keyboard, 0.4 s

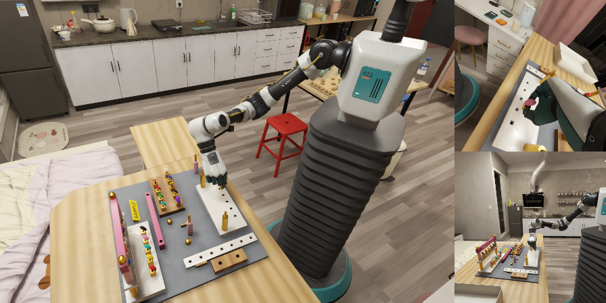R 9 706 703, 13 99 5, 38 0 -93, 3, tips 15 35 124, 15 60 125, 7 45 63, -10 42 56, -22 41 51. Base. Camera 801, 3 62 79, 100 -5 0

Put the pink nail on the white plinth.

> d6 f15 q2 x3
